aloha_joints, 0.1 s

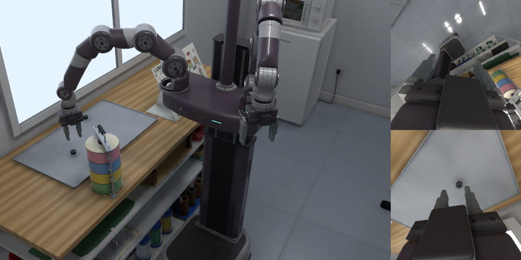R joints 50 46 31 72 1 31 -114, 343 -527 123, 0 2 -100, 89 -46 -1, 42. L joints 25 -18 24 125 0 49 20, 270 282 387, 1 0 -100, 71 -71 1, 94. Torso joints 882. Base. Camera 1352 652 1174, -72 -41 -56, -51 86 4
[0.430, -0.318, 0.411, 2.186, 0.007, 0.857, 0.348, 1.00, 0.878, 0.808, 0.547, 1.261, 0.022, 0.542, -1.986, 0.44, 0.882, 0.000, 0.000, 0.000]

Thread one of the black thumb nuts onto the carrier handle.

[0.430, -0.317, 0.411, 2.186, 0.004, 0.856, 0.350, 1.00, 0.914, 0.909, 0.529, 1.178, 0.007, 0.526, -2.015, 0.44, 0.882, 0.000, 0.000, 0.000]
